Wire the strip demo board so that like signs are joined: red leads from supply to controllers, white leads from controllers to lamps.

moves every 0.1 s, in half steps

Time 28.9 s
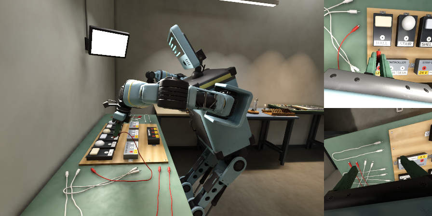C512 R475560606501600500515499401110e546511634 L447579438476597500501500600011e510516377

L522490570501456465500
L521492572505456466500
L521494574508456467500
L521496574511458466500
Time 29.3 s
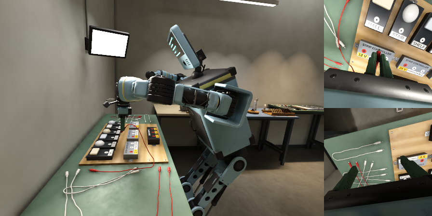C512 R475560606501600500515499401110e546511634 L450577452498600499472500596011e500515393

L520496576513458466500
L519498578516456469500
L517500577518456470500
L516504574522456471500
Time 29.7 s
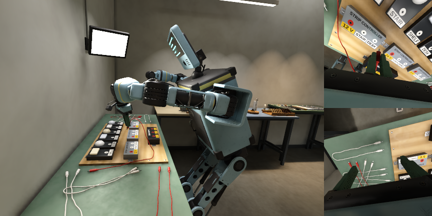C512 R475560606501600500515499401110e546511634 L455577470522596516439501579011e495520404

L514506574523456474500
L512510573524456476500e495528509
L510516573528456479500
L510524566529458480500
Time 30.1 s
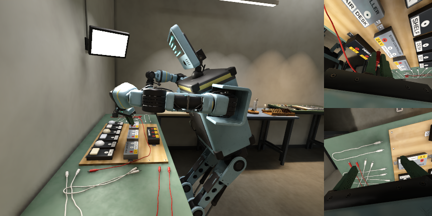C512 R475560606500600499515499401110e546511634 L457579484528588539419500559011e494526406

L507532557528460484500
L505542544523468488500
L504552528513482494500
L501552517505492497500
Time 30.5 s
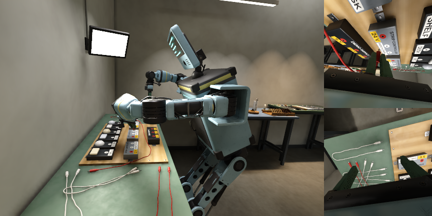C512 R475560606501600499515499401110e546511634 L459590494525577558408501538011e495537404

L499538508
L500522500
hold
hold
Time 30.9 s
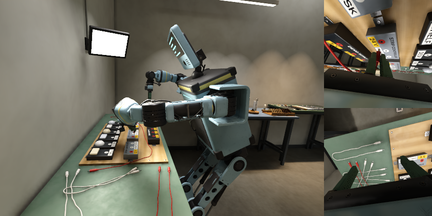C512 R475560606501600499515499401110e546511634 L459594495525577559407501538011e495540405

L500500500
hold
L498502499
L496506494
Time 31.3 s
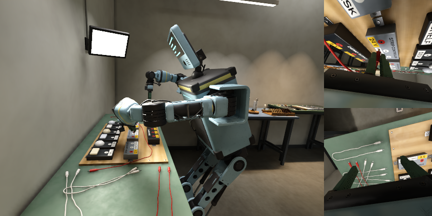C512 R475560606501600499515499401110e546511634 L459594495525577559408501538011e495540405

L494508494
L492510493
L495512496
L499512497
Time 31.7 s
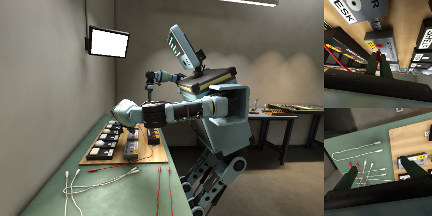C512 R475560606501600499515499401110e546511634 L457597494525577559408501538011e495541405

L501512498
L500512500
L500514500
L500514500
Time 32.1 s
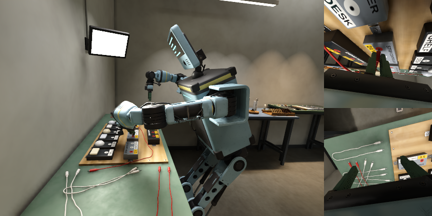C512 R475560606500600499515499401110e546511634 L457599493525577559408501538011e495543405

L500512500
L500510500500498500500
hold
hold
L500514500
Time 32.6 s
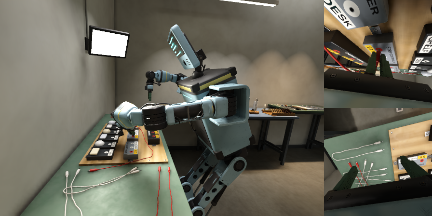C512 R475560606500600499515499401110e546511634 L457599493524576560407501537011e495543405

L500522500
L500528500
L499532502
L499532502
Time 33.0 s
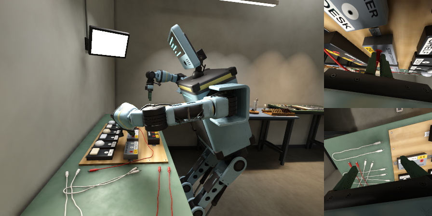C512 R475560606500600500515499401110e546511634 L457601493525576560407500537011e495545405

hold
hold
L500518500
L500510500
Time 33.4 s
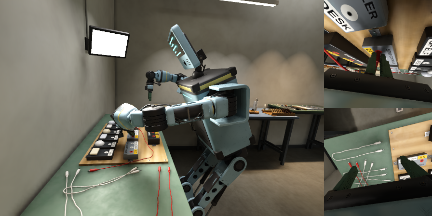C512 R475560606501600499515499401110e546511634 L457601493525576560407500537011e495545405

L499504502
L499498502
hold
hold
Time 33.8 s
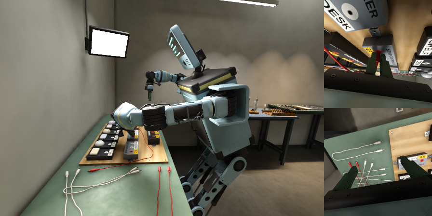C512 R475560606501600499515499401110e546511634 L457601493525577559407501537011e495544405

L500496500500500500516
hold
L500498500
hold
hold
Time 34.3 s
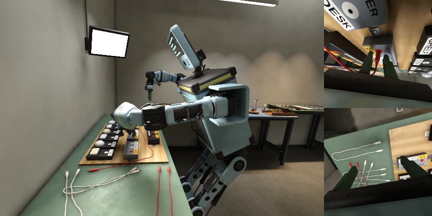C512 R475560606500600499515499401110e546511634 L457600493524577559407501537027e495544405

hold
L497490495
L495478488
L490460472
L486444458
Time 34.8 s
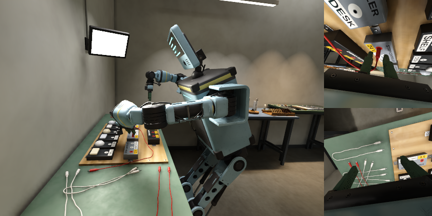C512 R475560606501600499515499401110e546511634 L456596490524577559407501537027e495541403

L483424436
L481414414497504501500
L485426396487518506500
L490442392477534512500
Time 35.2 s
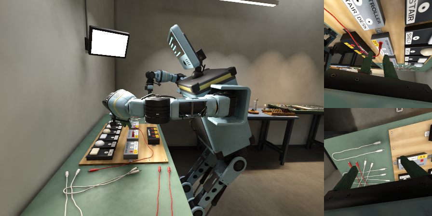C512 R475560606501600499515499401110e546511634 L453581476525578557408500540027e498532394

L495460398472542516500
L496472402471546520500
L496482406472546522500
L498488409474546523500
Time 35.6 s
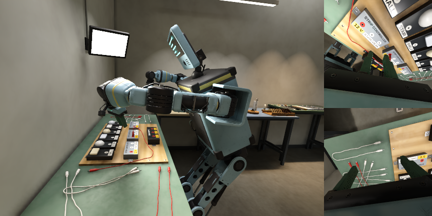C512 R475560606501600499515499401110e546511634 L452572454528591532424500566027e500522392

L496492413477546526500
L495492418480544529500e524472464
L495494423482544530500e530472459
L495496423484544531500
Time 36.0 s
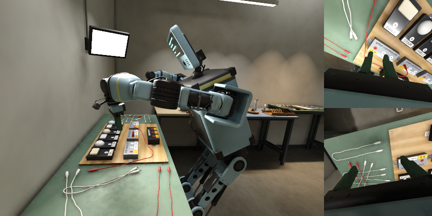C512 R475560606501600499515499401110e546511634 L451570434513599507454500589027e505516384

L492494426487544534500
L493498429489544534500
L492498434492544533500
L491498436495544534500
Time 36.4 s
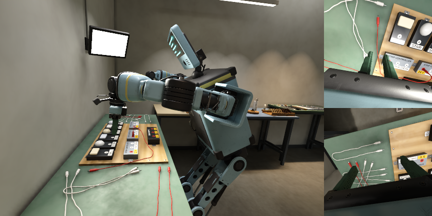C512 R475560606501600499515499401110e546511634 L449569418489599498486500599027e516516371

L492498439499544535500
L494500441502544534500
L494502446504544533500
L493504449506544533500
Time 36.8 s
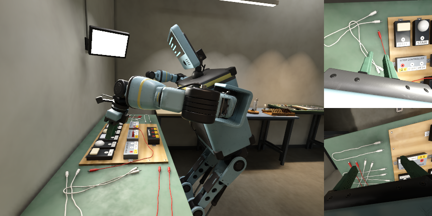C512 R475560606500600499515499401110e546511634 L448569407468594505515500599027e531521358

L492504453510544535500
L494506458513544531500
L495508463516546530500
L493514468518546529500
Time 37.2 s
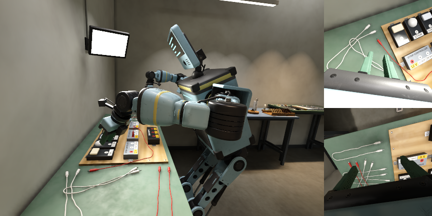C512 R475560606500600499515499401110e546511634 L446571397450581530551500586027e545528351

L493518475519542527500
L493522481517538524500
L494526492515530519500
L492530498511522512500e495518503
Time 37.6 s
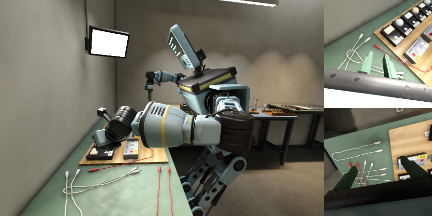C512 R475560606500600499515499401110e546511634 L445575392449567554572500569027e549535349

L492528504506512506500e491510503
L494522504
L499512504
hold
